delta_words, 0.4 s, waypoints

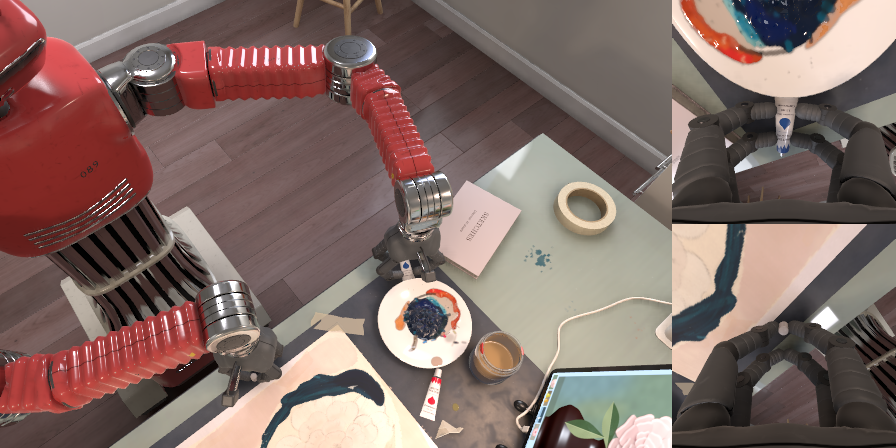R -143 837 215, 1 100 -1, -99 1 12, 8, tips 18 -12 147, 18 12 147, -18 6 146, -18 -7 146. L 126 853 407, 0 100 0, -98 0 -21, 17, tips 18 18 130, 18 -15 130, -18 -14 130, -18 15 130. Camera 1603, -1 86 51, 100 1 0

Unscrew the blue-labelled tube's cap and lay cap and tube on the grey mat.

R right 1 down 1 near 1 tipaway 0 close 8t500506498i497492497m500495498r500505498 L right 0 close 15t500498499i498503499m498502499r498498499
